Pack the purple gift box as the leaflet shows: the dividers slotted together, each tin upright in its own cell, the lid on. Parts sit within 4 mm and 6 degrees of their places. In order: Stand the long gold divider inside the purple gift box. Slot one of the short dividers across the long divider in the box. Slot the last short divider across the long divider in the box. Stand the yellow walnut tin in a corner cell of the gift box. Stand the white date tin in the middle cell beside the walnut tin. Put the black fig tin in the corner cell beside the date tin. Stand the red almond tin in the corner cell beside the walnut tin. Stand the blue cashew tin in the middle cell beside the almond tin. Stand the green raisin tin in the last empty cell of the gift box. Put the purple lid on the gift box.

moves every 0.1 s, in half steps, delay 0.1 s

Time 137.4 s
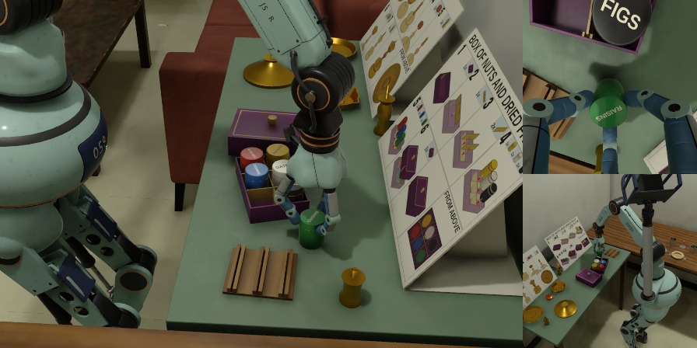C537 R518665436500600500600500495038t500472645i523513646m477513645e465538461

R500496500t500520491i475485485
R500484500
R500468500
R500448500
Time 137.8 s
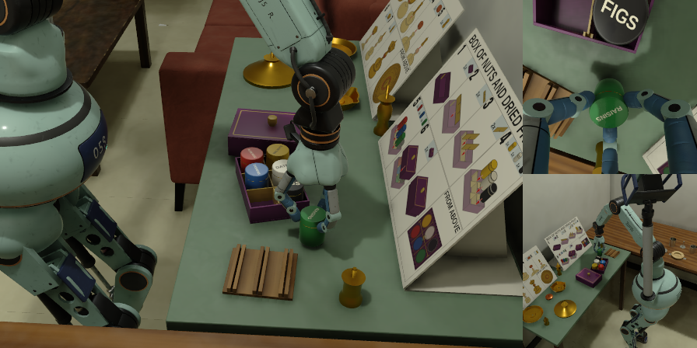C537 R519663436500600500600500495037t500472645i522513645m477513645e464537462

R497434501
R485438513
R469450528502500501500
R449468547
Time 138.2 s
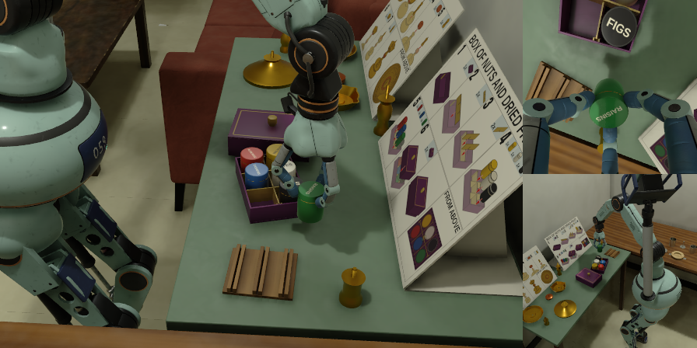C537 R516650438500600500600500495037t500472645i522513645m477513645e459529464

R433484561
R430494564
R439500555
R456504541
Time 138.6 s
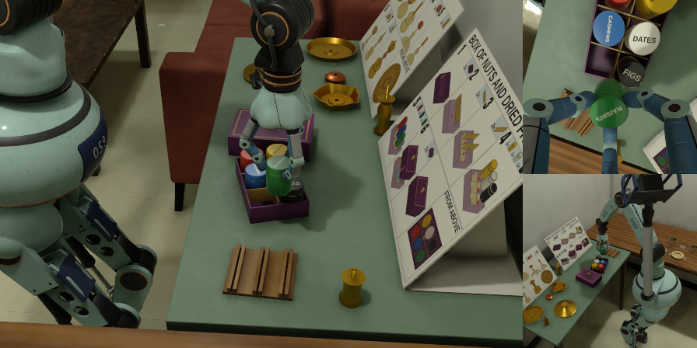C537 R502647450500600500600500495037t500472645i522513645m477513645e451518471

R473506525
R486504511
hold
hold
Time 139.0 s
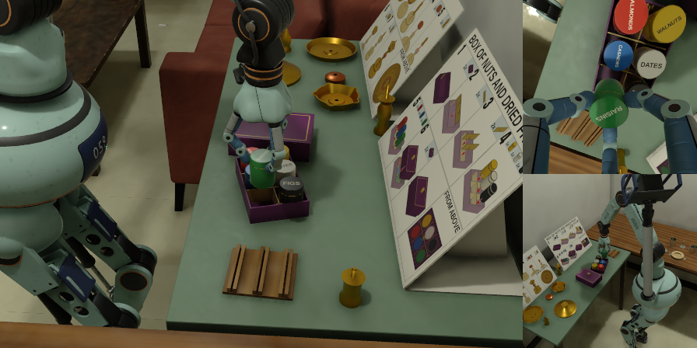C537 R497648455500600500600500495037t500472645i522513645m477513645e448515474

hold
R501514503
R500530504
R501544503
R502550501
